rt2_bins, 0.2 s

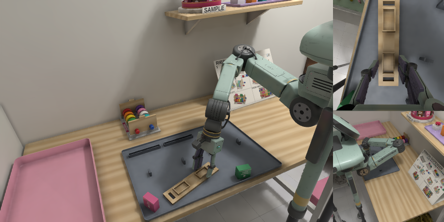R 359 363 37, -5 25 -97, 98 21 0, 50. Base. Camera -145 722 668, 79 -35 -51, -44 -89 -7

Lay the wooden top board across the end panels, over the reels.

0 128 128 128 128 128 128 206 128 128 128
